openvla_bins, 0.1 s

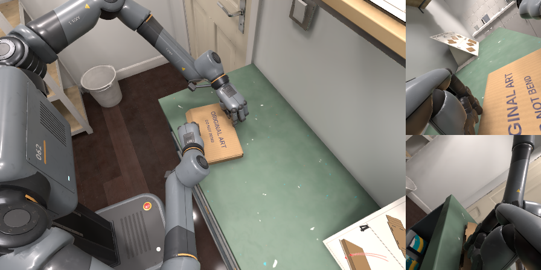R -38 6 868, 18 3 98, -32 -94 9, 0, tips 24 43 81, 23 47 124, 6 44 75, -13 40 67. L 114 -44 872, 26 72 64, -54 -44 71, 0, tips 23 -44 81, 24 -49 124, 6 -44 75, -13 -40 67. Base. Camera 756, -6 -54 -84

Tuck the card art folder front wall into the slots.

131 128 129 129 131 126 0 128 128 128 128 128 128 128 128 128 128 128 128 127 128 129 128 128 128 0 128 128 128 128 128 128 128 128 128 128 128 128 128 128 128
